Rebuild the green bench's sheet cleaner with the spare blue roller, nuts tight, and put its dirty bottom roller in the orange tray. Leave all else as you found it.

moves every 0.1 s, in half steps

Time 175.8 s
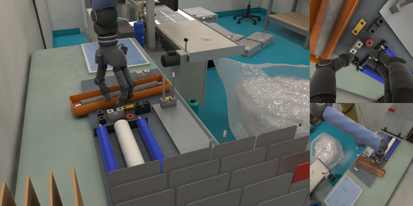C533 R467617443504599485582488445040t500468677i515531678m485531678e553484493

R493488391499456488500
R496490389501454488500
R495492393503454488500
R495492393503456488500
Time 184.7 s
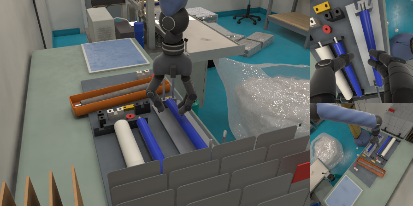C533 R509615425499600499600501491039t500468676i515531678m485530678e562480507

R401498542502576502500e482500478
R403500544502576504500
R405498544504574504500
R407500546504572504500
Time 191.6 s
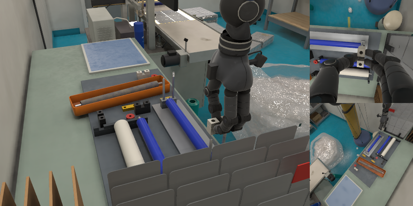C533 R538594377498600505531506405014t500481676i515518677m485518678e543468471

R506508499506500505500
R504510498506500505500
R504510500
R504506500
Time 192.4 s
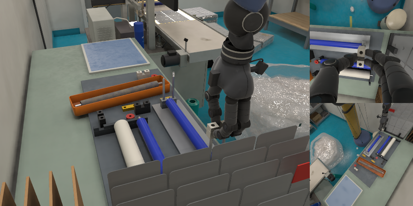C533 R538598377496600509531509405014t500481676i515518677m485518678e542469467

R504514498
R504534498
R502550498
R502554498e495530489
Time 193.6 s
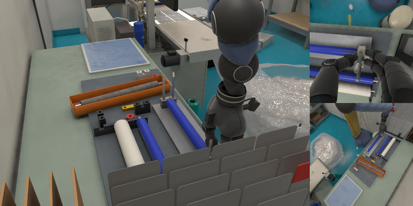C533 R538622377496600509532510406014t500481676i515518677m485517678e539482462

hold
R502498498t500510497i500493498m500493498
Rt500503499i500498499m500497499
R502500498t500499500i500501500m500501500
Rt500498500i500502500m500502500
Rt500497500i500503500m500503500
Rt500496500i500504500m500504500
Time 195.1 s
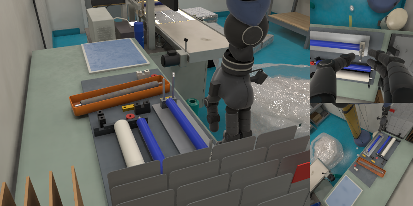C533 R538600377495600508532509406033t500471676i515527678m485528678e541471467

R481430566e534472582
R468454589500502498500e542486595
R465482601e548502602
R465498605e548510594
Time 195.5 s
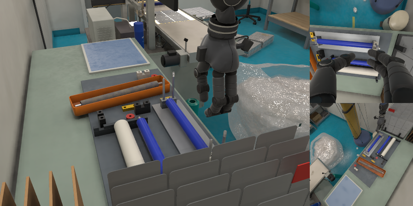C533 R533590394496600507531508405033t500471676i515527678m485528678e550467486

R467506605e551514590
R465506603e553516588
R465506603500500500500e554518580
R465506603e556516578
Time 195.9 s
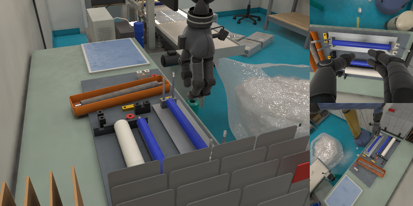C533 R524592416497600507532508405033t500471676i515527678m485528678e561470504

R465506605e557518574
R465506605e554518564
R465506603e552516560
R465506601500502502500e552518556
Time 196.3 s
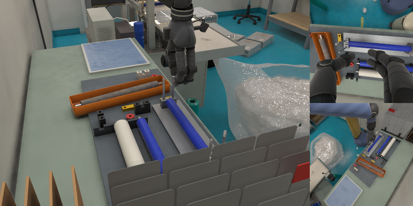C533 R516594439497600507532507405033t500471676i515527678m485528678e572473519

R465504603e551514552
R465506605500500500500e542516539
R465506603e538516536
R465506603e535514530
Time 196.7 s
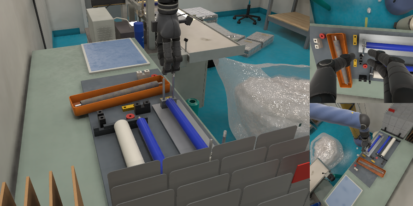C533 R508596461498600506531506405033t500471676i515527678m485528678e582476528

R465506603e532508525
R465506603
R465506603500500502500
R465506603
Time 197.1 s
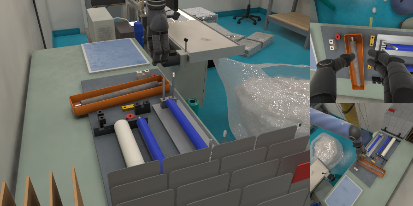C533 R500598484498600505531506405033t500471676i515527678m485528678e589479534

R465504603
R465506603
R467516603500502500500
R468528595
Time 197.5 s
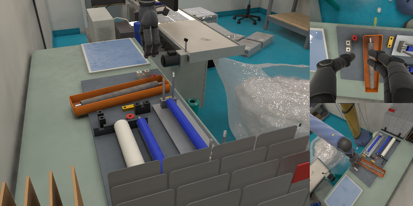C533 R492601506498600504531505405033t500471676i515527678m485528678e591480535

R472552579
R480572560e466504474
R488576533e463504470
R497566512
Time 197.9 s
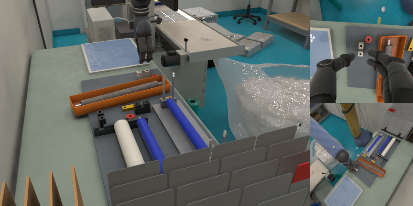C533 R487615520499600504531504405033t500471676i515527678m485528678e586481531

R502546500
R504524500
R504508498
hold
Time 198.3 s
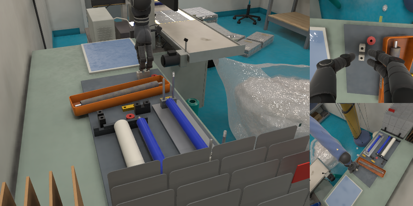C533 R487623521498600505531505405033t500471676i515527678m485528678e584482529

hold
hold
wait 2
R502494498
hold
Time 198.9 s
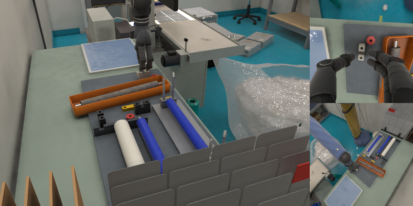C533 R487623520498600505531505405033t500471676i515527678m485528678e584482529

hold
hold
R504512498e489522491
R504530498e481528486
R504540502e478528482
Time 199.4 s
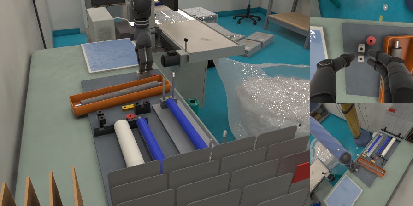C533 R487626520498600505531505405033t500471676i515527678m485528678e583485529

R500534500e474518479
R504526498e476512481
R504512498
R504504500
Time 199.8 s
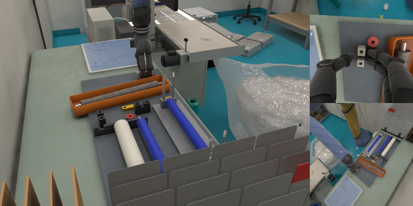C533 R486633520498600505531505405033t500471676i515527678m485528678e581487527

hold
hold
R504498500502498500500t500503500i500497500m500496500
Rt500511500i500489500m500489500
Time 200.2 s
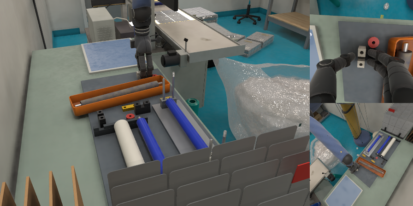C533 R487633521498600505531506405032t500472676i515526678m485527678e581487527

R504496498m500489500
R504492498t500502500i500499500m500498500
Rt500505498i500496498m500496498
Rt500511496i500492497m500492497
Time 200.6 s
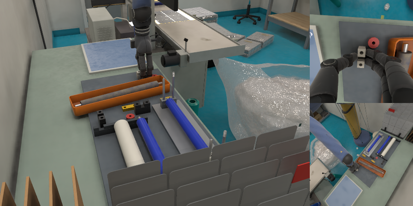C533 R487633521498600506532506405019t500479676i515520678m485520678e581487527

Rt500513495i500490497m500490497
Rt500512495i500490497m500490497
Rt500512495i500490497m500490497
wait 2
R504492498
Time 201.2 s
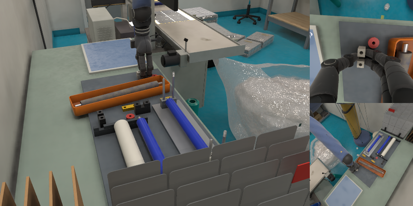C533 R487633521498600506532506405015t500481676i515518677m485518677e581487527

R505474494
R507452487
R518434462
R529428437
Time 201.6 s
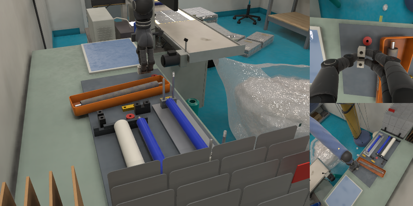C533 R489623515497600506532506405015t500481676i515518677m485518677e585485530

R535430419
R537438411
R538444409
R538446409
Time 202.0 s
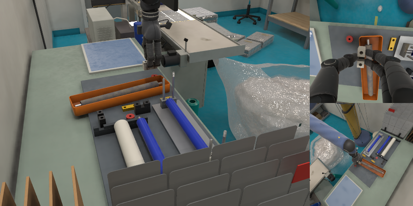C533 R495612500497600506531507405015t500481676i515518677m485518677e590483534

R540444408
R540444408
R540446410
R538446409
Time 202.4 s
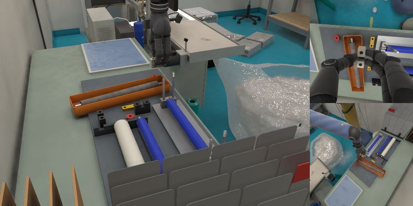C533 R504599479497600506531507405015t500481676i515518677m485518677e590482534

R538446405
R540454408
R534472421
R527492438
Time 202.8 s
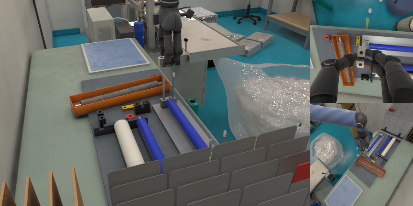C533 R511592461497600506531507405015t500481676i515518677m485518677e586481531

R518506462
R510512483
hold
R504500500
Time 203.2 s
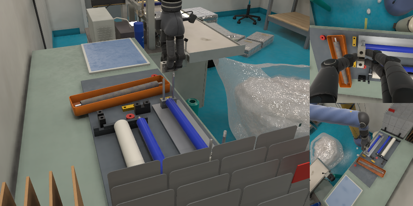C533 R512594458498600506531506405015t500481676i515518677m485518677e584481529

hold
hold
hold
R500502498
R500510498502500500500
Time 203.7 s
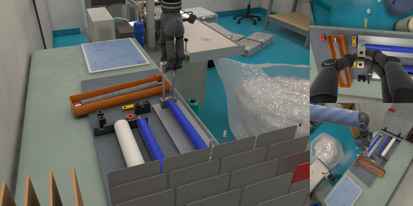C533 R512594458498600506532506405015t500481676i515518677m485518677e583481529

R502512498
R502510498
R502506498
R504502498
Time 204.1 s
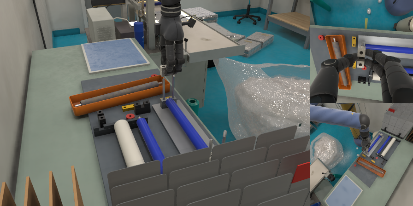C533 R512598458498600506532507405015t500481676i515518677m485518677e582482528

R504500498
hold
hold
hold
R502514500
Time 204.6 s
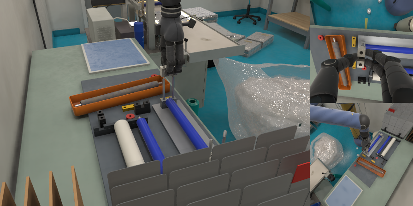C533 R512598458498600506532507405015t500481676i515518677m485518677e582482528

R502532500
R504548498
R504554498
R504556498
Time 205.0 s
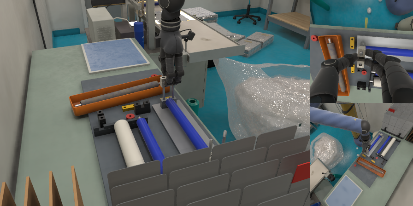C533 R512610458498600507532507405015t500481676i515518677m485518677e580484526

R504554498
R504550498
R502542498
R504530500e493506493
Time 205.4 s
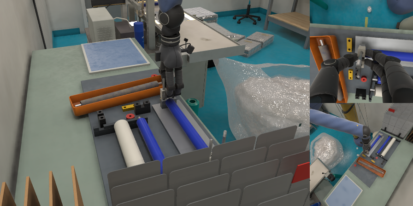C533 R512620458498600507532507405015t500481676i515518677m485518677e578487524

R504516500e493500493
R502504498500500502500
hold
hold
R504500500t500509497i500492498m500493498
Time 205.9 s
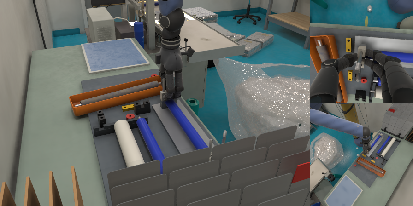C533 R512622458497600507532507405015t500481676i515518678m485518678e577486523

Rt500503499i500497499m500497499
Rt500499500i500501500m500501500
Rt500498500i500502500m500502500
Rt500497500i500503500m500503500
Rt500496500i500504500m500505500
Rt500494500i500507500m500508500
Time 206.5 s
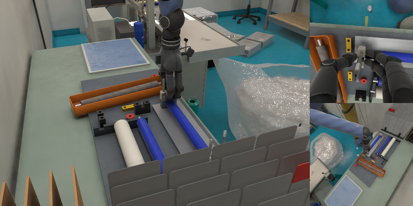C533 R512622458497600507532507405021t500477676i515521677m485520677e577486524

R504494498i500508500m500510501
R504476496i500508501m500510502
R505452494i500503501m500508502
R505422492i500500501m500501501
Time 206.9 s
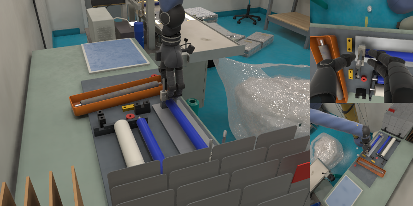C533 R512618458497600507531507405035t500472676i515529678m485530678e579485525

R503402486500496500500m500497500
R501404470502484500500
R499422448506468501500i500499500
R496460421510448503500e452488457
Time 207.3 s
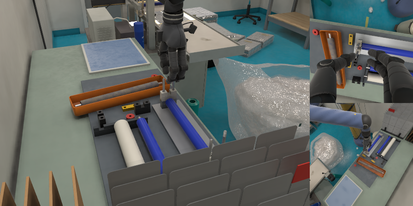C533 R512599451496600507543508410033t500472676i515528678m485528678e579482525

R492494403512434505500e440492441
R493516395509426507500e440496437
R495526395507426509500e446502444
R497530399507426511500
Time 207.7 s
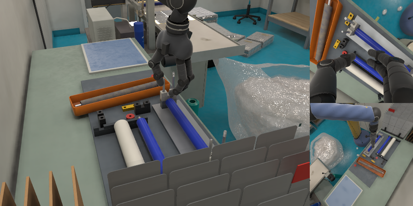C533 R510601433488599510577516438033t500472676i515527678m485527678e567481512

R496530401505426513500
R496532403503426512500
R494532401501426512500e474514463
R494532401499428512500e477512469
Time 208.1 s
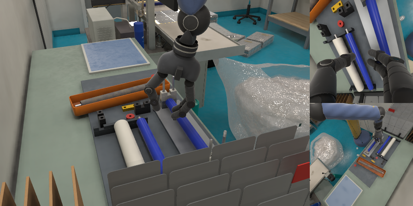C533 R508609410475597503597525494033t500472676i515527678m485527678e558483501

R492532407497432512500
R491536431495450510500
R490536459495470506500
R494530483
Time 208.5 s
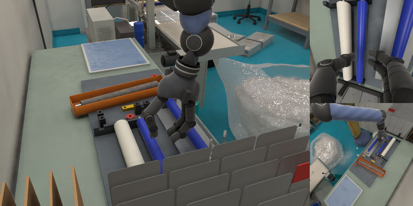C533 R505616395471595493591530527033t500472676i515527678m485527678e554487495

R497520494498496502500
hold
hold
hold
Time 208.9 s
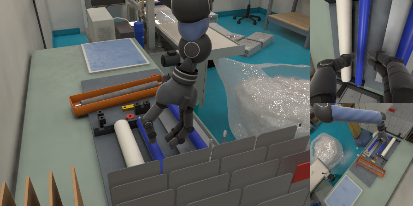C533 R504620393470595491590531530033t500472676i515527678m485527678e554488495

R496516498t500495501i500504500m500504500
R492536497498502500500
R490548497
R488546497t500499500e492516485
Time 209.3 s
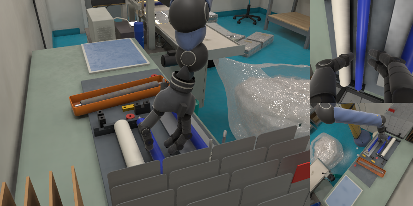C533 R502627393471595490590531529040t500468677i515531678m485531678e553492493

R492532497
R496516496
R502506498
hold
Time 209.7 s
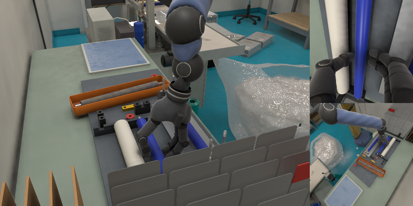C533 R501633393471595490590531529041t500468677i515531678m485531679e552493490

hold
hold
R500496498500500502500t500505500i500495500m500495500
R498494496i500494500m500494500
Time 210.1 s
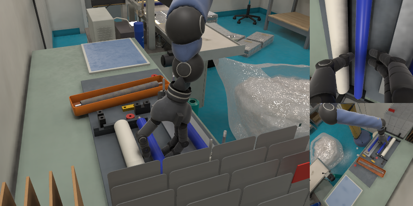C533 R501633393470595490590531529041t500468677i515531678m485531679e552493490

Rt500505500i500494500m500494500
Rt500505500i500494500m500494500
Rt500505500i500495500m500494500
Rt500508497i500493497m500493497
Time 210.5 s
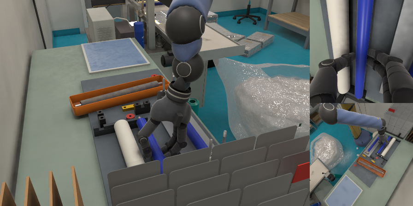C533 R500632392470595490590532529028t500474677i515525679m485524679e552493490

Rt500517493i500487495m500487495
R502492500t500523490i500483493m500483493
R504474500i500483493m500483493
R506450501t500523490i500481493m500481493
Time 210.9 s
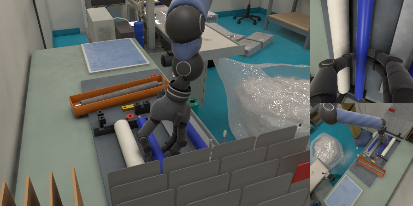C533 R500631393470595490590532529025t500476676i515523678m485523678e552493491

R517428512502500496500
R529414527505500490500
R540412540506500485500
R549418549506500483500e526462541
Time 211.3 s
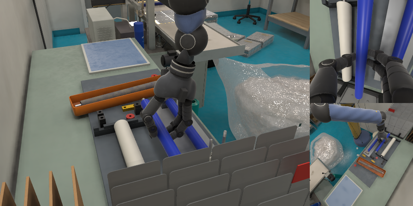C533 R505615398475597492592526530025t500476676i515523678m485523678e556486498

R555424554506500481500e528464539
R556430556508500479500
R558442558508500477500
R558462558508500477500
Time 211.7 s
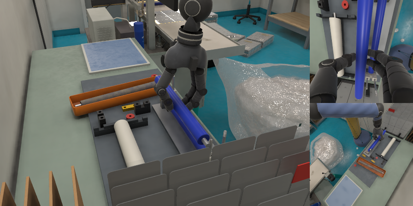C533 R517601410489599496594512531025t500476676i515523678m485523678e563480508

R547502547508500481500
R535540532505500486500
R520560516503500492500
R510556505502500496500e489516487
